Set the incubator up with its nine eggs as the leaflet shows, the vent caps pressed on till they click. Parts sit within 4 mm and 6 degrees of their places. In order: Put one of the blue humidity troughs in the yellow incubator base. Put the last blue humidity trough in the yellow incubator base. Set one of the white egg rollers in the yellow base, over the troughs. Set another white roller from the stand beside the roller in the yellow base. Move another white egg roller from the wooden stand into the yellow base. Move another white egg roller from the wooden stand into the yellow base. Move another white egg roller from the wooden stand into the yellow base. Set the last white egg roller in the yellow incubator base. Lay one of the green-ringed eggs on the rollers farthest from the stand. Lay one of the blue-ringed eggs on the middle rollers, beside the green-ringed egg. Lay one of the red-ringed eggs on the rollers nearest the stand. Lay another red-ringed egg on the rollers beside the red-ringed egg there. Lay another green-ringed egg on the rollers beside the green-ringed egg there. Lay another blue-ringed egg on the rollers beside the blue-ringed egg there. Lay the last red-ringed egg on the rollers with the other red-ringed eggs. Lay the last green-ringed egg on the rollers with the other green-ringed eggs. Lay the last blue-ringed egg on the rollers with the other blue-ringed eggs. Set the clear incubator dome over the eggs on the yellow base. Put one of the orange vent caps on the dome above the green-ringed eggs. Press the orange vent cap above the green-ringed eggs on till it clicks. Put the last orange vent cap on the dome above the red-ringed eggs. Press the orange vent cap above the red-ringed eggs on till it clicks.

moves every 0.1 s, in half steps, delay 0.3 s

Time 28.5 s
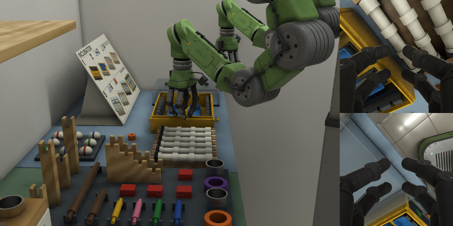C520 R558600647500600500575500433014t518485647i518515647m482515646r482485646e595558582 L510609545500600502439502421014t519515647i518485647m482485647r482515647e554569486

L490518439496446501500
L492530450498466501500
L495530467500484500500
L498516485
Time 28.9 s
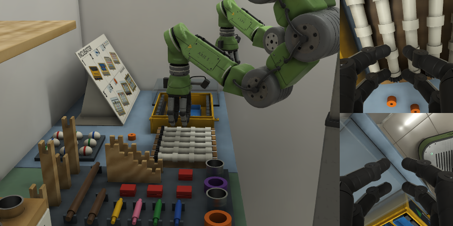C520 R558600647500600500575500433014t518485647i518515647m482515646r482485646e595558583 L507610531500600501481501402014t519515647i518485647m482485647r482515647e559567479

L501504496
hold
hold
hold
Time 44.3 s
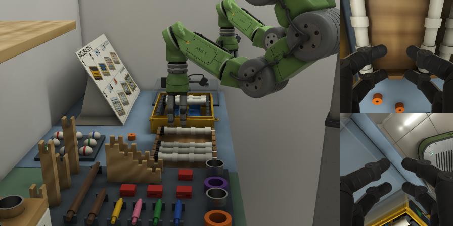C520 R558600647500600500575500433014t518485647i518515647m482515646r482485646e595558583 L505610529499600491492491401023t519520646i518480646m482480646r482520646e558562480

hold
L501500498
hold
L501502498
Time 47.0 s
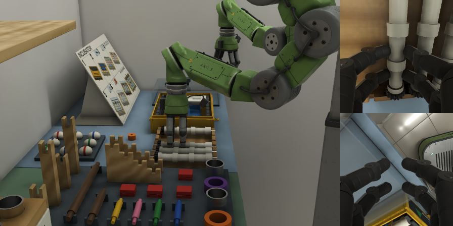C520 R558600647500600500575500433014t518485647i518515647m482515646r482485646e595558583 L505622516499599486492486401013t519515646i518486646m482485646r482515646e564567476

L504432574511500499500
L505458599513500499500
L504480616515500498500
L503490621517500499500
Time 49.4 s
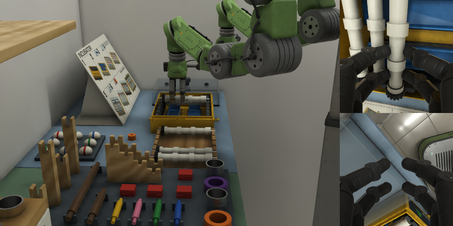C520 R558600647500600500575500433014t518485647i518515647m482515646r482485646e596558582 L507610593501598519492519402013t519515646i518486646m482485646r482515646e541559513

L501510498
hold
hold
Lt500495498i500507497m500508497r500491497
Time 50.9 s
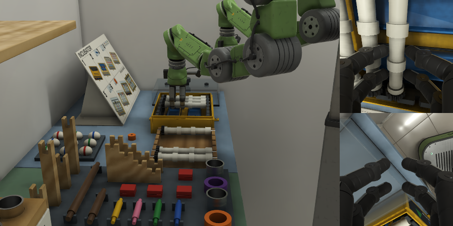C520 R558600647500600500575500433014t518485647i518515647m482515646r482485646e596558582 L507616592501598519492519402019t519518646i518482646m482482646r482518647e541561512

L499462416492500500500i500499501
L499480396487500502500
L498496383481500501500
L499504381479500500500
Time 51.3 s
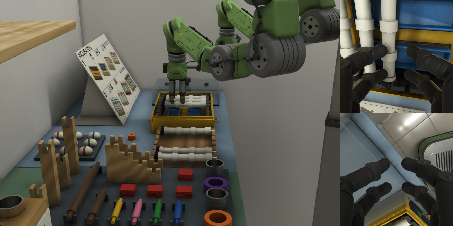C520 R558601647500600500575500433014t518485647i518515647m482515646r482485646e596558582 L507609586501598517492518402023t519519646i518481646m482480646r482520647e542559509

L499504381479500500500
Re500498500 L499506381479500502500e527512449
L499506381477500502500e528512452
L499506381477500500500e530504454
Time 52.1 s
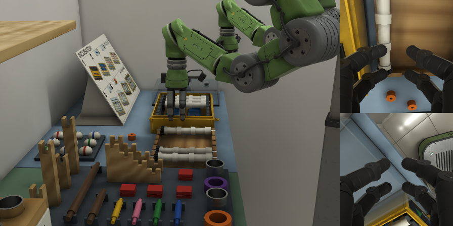C520 R558600647500600500575500433014t518485647i518515647m482515646r482485646e596557582 L505609538499600492492492401024t519520646i518480647m482480646r482520647e553560486

L499520400484500499500
L501530432
L500528463496500501500
L501516484
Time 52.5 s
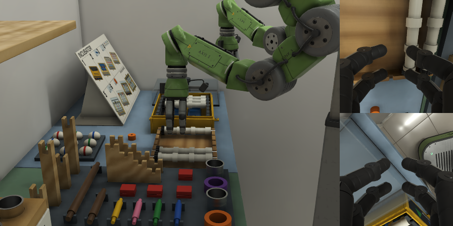C520 R558600647500600500575500433014t518485647i518515647m482515646r482485646e595558583 L504611514498598479492479403024t519520646i518480647m482480646r482520647e561562477

hold
hold
hold
hold
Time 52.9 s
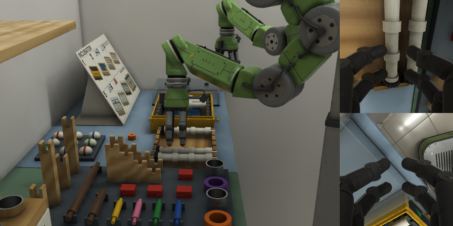C520 R558600647500600500575500433014t518485647i518515647m482515646r482485646e595558583 L504615507498597476492476403024t519520646i518480647m482480646r482520647e565565475

L500514500
L499530502
L500534500
L501526498
L501514498
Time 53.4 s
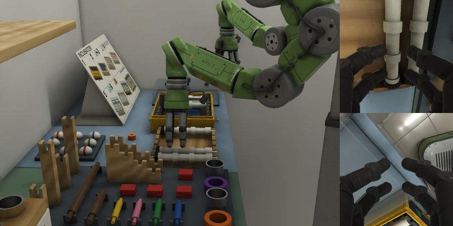C520 R558600647500600500575500433014t518485647i518515647m482515646r482485646e595558583 L504617507498597476492476403024t519520646i518480647m482480646r482520647e565566475

hold
hold
hold
Lt500496501i500506500m500505500r500495500
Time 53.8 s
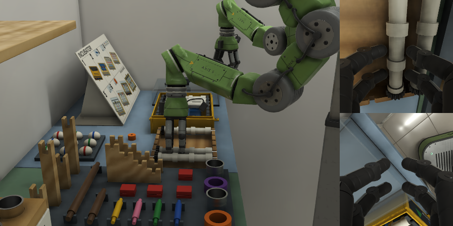C520 R558600647500600500575500433014t518485647i518515647m482515646r482485646e595558582 L504622507498597476492476403024t519520646i518480647m482480646r482520647e565568475

hold
Lt500496500i500506500m500505500r500495500
Lt500499500i500501500m500505500
Lt500495498i500507497m500506498r500494497
Lt500491496i500513494m500512495r500487495
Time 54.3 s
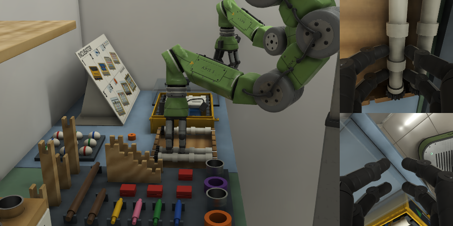C520 R558600647500600500575500433014t518485647i518515647m482515646r482485646e595558583 L504622507498597476492476403017t519517647i518484647m482483647r482517647e565568475

Lt500487495i500518492m500516492r500482492
Lm500516493r500483493
L501488498
L501466498
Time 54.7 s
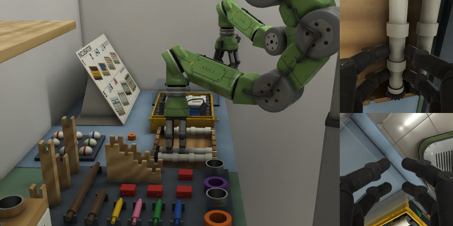C520 R558600647500600500575500433014t518485647i518515647m482515646r482485646e595558583 L504622507498597476492476403014t519515646i518485646m482485646r482515646e565568475

L502444515504500499500
L502426544509500498500
L503432576513500499500e466466524
L503458599517500499500e460486532
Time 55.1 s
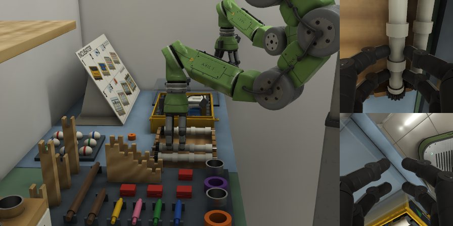C520 R558600647500600500575500433014t518485647i518515647m482515646r482485646e595558583 L504617507498597476492476403014t519515646i518485646m482485646r482515646e565567475

Re500498500 L502480615521500498500e457500540
L503490620521500498500
L505492622523500498500
L505494620523500498500
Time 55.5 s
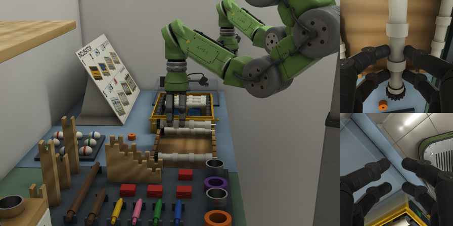C520 R558600647500600500575500433014t518485647i518515647m482515646r482485646e595558582 L505606525499599486492486401014t519515646i518485646m482485646r482515646e559561479

L503494620523500498500
L503494620523500498500
L503496621525500499500
L503500620523500500500
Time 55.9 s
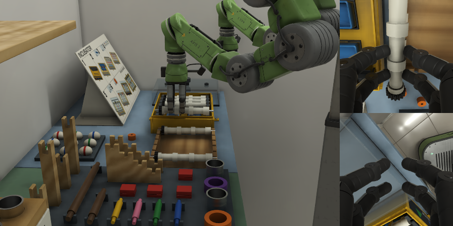C520 R558600647500600500575500433014t518485647i518515647m482515646r482485646e596558582 L505605550500600501492501400014t519515646i518485646m482485646r482515646e551561489

L502510602519500499500
L501522571
L500524537506500502500
L501514513
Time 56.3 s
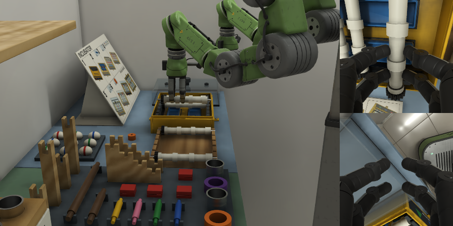C520 R558600647500600500575500433014t518485647i518515647m482515646r482485646e596558582 L507604576502599515492515401014t519515646i518485646m482485646r482515646e545562501

L501504498504500501500
hold
hold
L499506498
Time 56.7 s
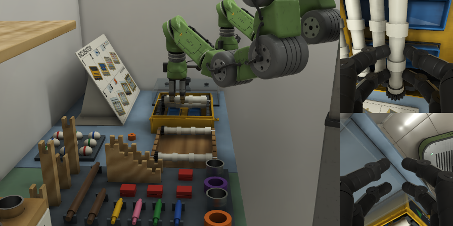C520 R558600647500600500575500433014t518485647i518515647m482515646r482485646e596558582 L507608584502598518492518402014t519515646i518485646m482485646r482515646e543563507

L498512499
L499520498
L499524498
L501526496
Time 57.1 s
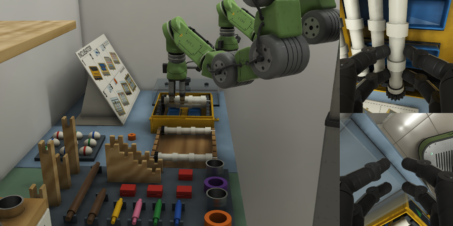C520 R558600647500600500575500433014t518485647i518515647m482515646r482485646e596558582 L506609583501598519492519402014t519515646i518485646m482485646r482515646e543563506

L501526496
L501516498
hold
hold
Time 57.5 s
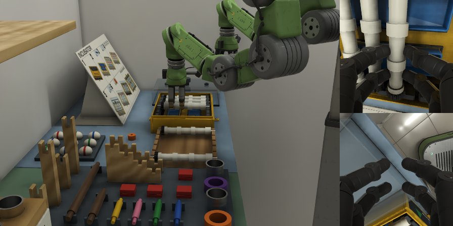C520 R558600647500600500575500433014t518485647i518515647m482515646r482485646e596558582 L506614583501598519492519402014t519515646i518485646m482485646r482515646e543565506

Lt500492497i500513495m500512495r500488495
Lt500497499i500504499m500504499r500496499
Lt500501500i500499500m500499500r500501500
Lt500501500i500499500m500499500r500501500
Lt500502500i500499500m500499500r500502500
Lt500502500i500498500m500498500r500502500
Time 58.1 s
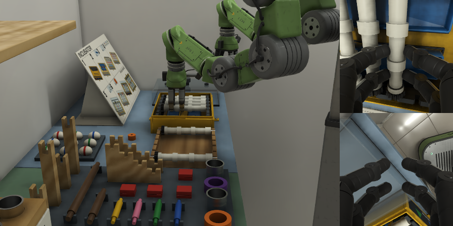C520 R558600647500600500575500433014t518485647i518515647m482515646r482485646e596558582 L506616583501598519492519402014t519515646i518485647m482485646r482515646e543566506

Lt500503500i500498500m500498500r500503500
Lt500502500r500502500
Li500498500
Lm500499500
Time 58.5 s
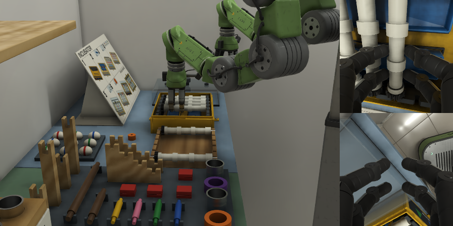C520 R558600647500600500575500433014t518485647i518515647m482515646r482485646e596558582 L506616583501598519492519402019t519518647i518483647m482483647r482518647e543566505

L502496499
L502484499
L500470492
L500458465498500499500
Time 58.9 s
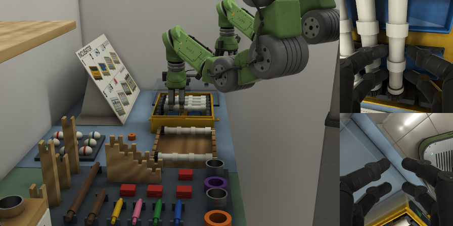C520 R558600647500600500575500433014t518485647i518515647m482515646r482485646e596558582 L506616583501598519492519402023t519520647i518481647m482481647r482519647e543566505

L500456434494500500500
L500470404485500500500
L499490387479500500500m500499500
L497502380475500501500
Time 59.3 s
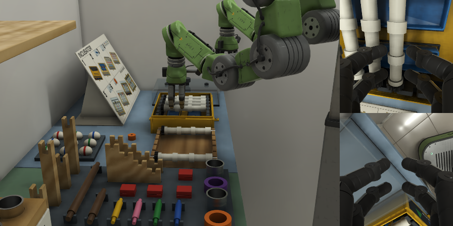C520 R558600647500600500575500433014t518485647i518515647m482515646r482485646e596558582 L506611581501598519492519402024t519520647i518480647m482481647r482520647e544564504

L497506380473500501500
L499506381473500501500
L499506381474500503500
L499506381474500503500
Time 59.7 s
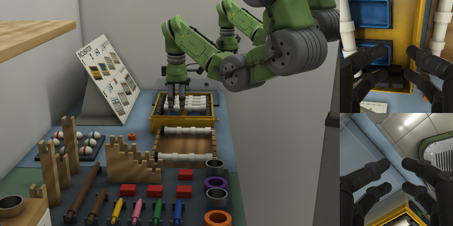C520 R558600647500600500575500433014t518485647i518515647m482515646r482485646e596558582 L505607559500600507492507401024t519520647i518480647m482480647r482520647e548562494

L499506379473500501500
L499506379473500501500
L499506381475500501500
L498510383475500501500
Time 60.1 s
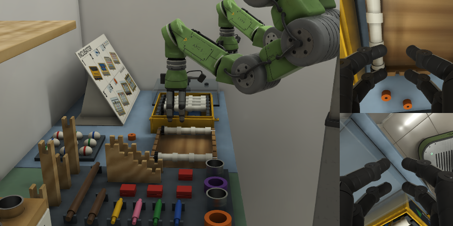C520 R558600647500600500575500433014t518485647i518515647m482515646r482485646e596558582 L505608535499599489492489401024t519520647i518480647m482480647r482520647e555560484

L499518387477500502500
L499526415485500502500
L501530446
L501522473496500501500
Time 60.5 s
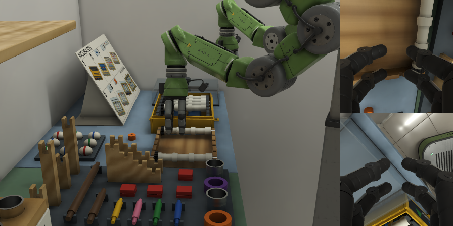C520 R558600647500600500575500433014t518485647i518515647m482515646r482485646e595558582 L504610510498596473492473404024t519520647i518480647m482480647r482520647e562560477

hold
hold
hold
hold
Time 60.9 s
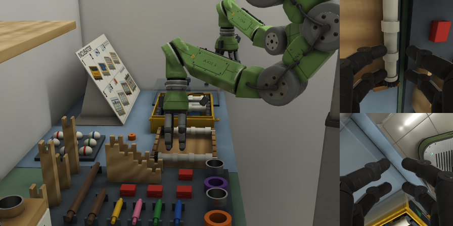C520 R558600647500600500575500433014t518485647i518515647m482515646r482485646e595558582 L503615497497594466492466406024t519520647i518480647m482480647r482520647e567564474

hold
L500516500
L500532500502500499500
L500534500
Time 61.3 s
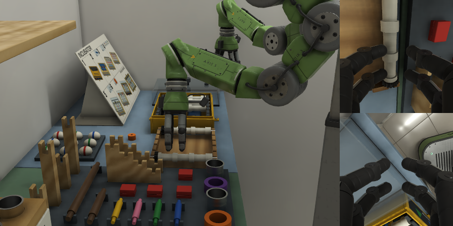C520 R558600647500600500575500433014t518485647i518515647m482515646r482485646e595558582 L503615497497594466492465406024t519520647i518480647m482480647r482520647e567564474

L500526500
L501514498
hold
hold
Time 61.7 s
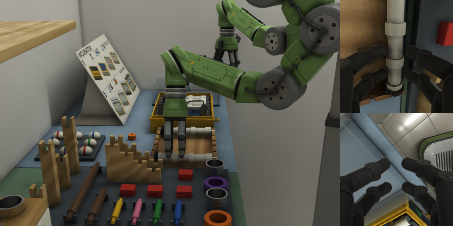C520 R558600647500600500575500433014t518485647i518515647m482515646r482485646e596558582 L503621498498594466492466406024t519520647i518480647m482480647r482520647e567567474

hold
Lt500497500i500503500m500503500r500497500
Lt500495500i500506500m500505500r500495500
Lt500495500m500505500r500495500
Lt500495500i500506500m500505500r500495500
Lt500498499i500504498m500503499r500497499
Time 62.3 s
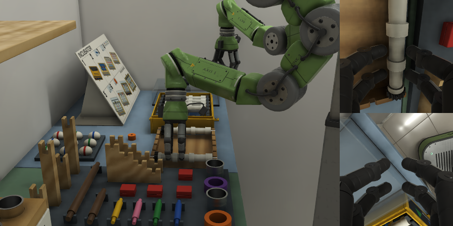C520 R558600647500600500575500433014t518485647i518515647m482515646r482485646e595558582 L503622497498594466492466406023t519519647i518480647m482480647r482519647e567567474

Lt500494497i500510495m500509496r500491496
Lt500490495i500516492m500515493r500485493
Lt500488495i500518493m500517493r500483493
L500496500
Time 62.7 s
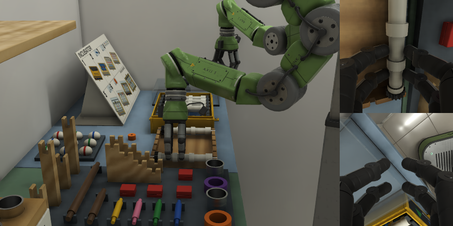C520 R558600647500600500575500433014t518485647i518515647m482515646r482485646e595558582 L503622498498594466492466406016t519516647i518484648m482483647r482516647e567567474

L500478500
L503456505m500515494
L502434528506500500500
L504426557513500499500e475468514
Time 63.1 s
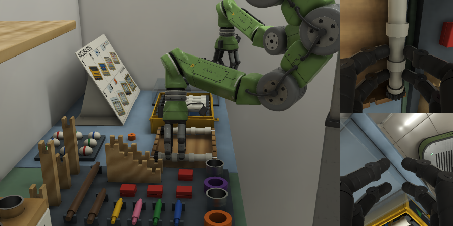C520 R558600647500600500575500433014t518485647i518515647m482515646r482485646e595558582 L503622497498594466492466406014t519515646i518485646m482485646r482515646e567567474

L504442588519500499500e465484521
L502468609523500498500
L501488619526500497500
L503492621528498498500
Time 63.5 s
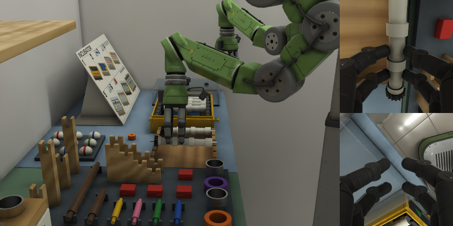C520 R558600647500600500575500433014t518485647i518515647m482515646r482485646e596558582 L503610504498596471492471405014t519515646i518485647m482485646r482515646e565562475

L505494622530500498500
L505494622530500498500
L505494622530500498500
L505494622528500498500
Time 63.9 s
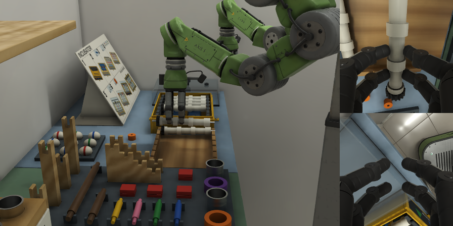C520 R558600647500600500575500433014t518485647i518515647m482515646r482485646e596557582 L504605528499599487492487401014t519515646i518485647m482485646r482515646e557560482

L503498620528500498500
L502504615525500499500
L502516588518500501500
L501524554510500501500
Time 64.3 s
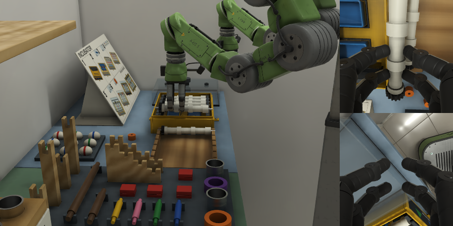C520 R558600647500600500575500433014t518485647i518515647m482515646r482485646e596557582 L505604554501600506492506401014t519515646i518485647m482485646r482515646e550561491

L502520523
hold
hold
hold
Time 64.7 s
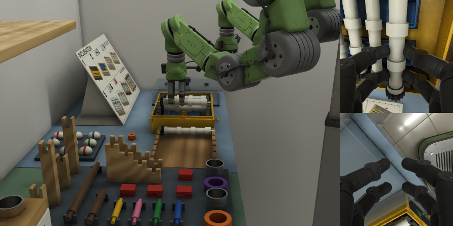C520 R558600647500600500575500433014t518485647i518515647m482515646r482485646e596557582 L506607573502598518492518402014t519515646i518485647m482485646r482515646e546563499

L499506498
L496512499
L498520499
L501524498
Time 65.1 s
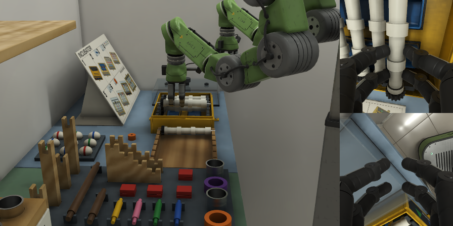C520 R558600647500600500575500433014t518485647i518515647m482515646r482485646e596557582 L506608574502598519492519402014t519515646i518485647m482485646r482515646e546564500

L503528497
L501526496
L501516498
hold
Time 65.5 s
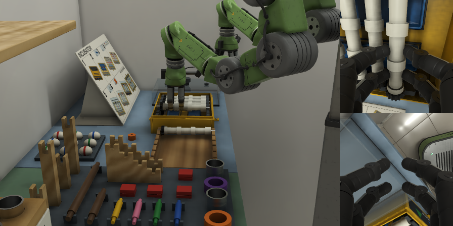C520 R558600647500600500575500433014t518485647i518515647m482515646r482485646e596557582 L505612575502598519492519402014t519515646i518485647m482485646r482515646e546565499

hold
Lt500492497i500513495m500512496r500488496
Lt500497499i500504499m500504499r500496499
Lt500501500i500499500m500499500r500501500
Lt500501500i500499500m500499500r500501500
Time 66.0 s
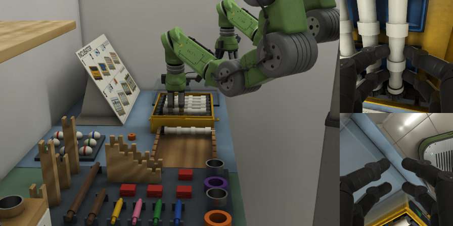C520 R558600647500600500575500433014t518485647i518515647m482515646r482485646e596557582 L505616575502598519492519402014t519515646i518485647m482485646r482515646e546567499

Lt500502500i500499500m500499500r500502500
Lt500502500i500498500m500498500r500502500
Lt500503500r500502500
Lt500501500
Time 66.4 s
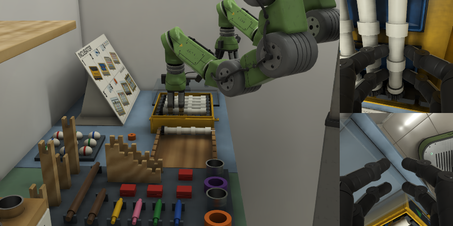C520 R558600647500600500575500433014t518485647i518515647m482515646r482485646e596557582 L505616574502598519492519402018t519516646i518483647m482483647r482516646e546567499

Li500498500
Lt500501500r500501500
L501496498t500501500m500499500r500501500
L501486498
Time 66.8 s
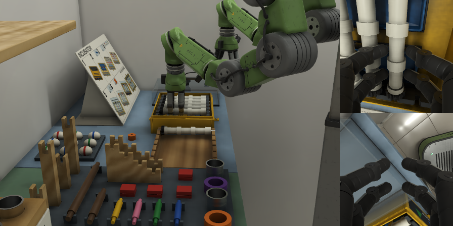C520 R558600647500600500575500433014t518485647i518515647m482515646r482485646e596557582 L505616575502598519492519402022t519519646i518481647m482481647r482518647e546567499

L502472494
L503454476504500501500
L506446450506500500500
L507466419511500499500e533506437
